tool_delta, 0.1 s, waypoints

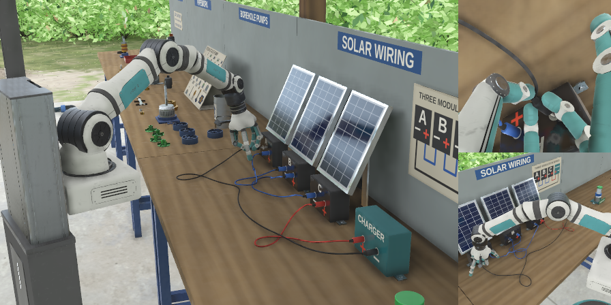R 58 671 2120, 25 97 6, 93 -26 25, 14, tips 0 -12 142, 93 -30 143, 13 10 143, -13 10 143, -91 -30 144. Base. Camera 719, -1 31 95, 100 3 0

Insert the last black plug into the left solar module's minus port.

R500507505500500500486t500505498i497501501m494500498r507499498l502500500 B500500500
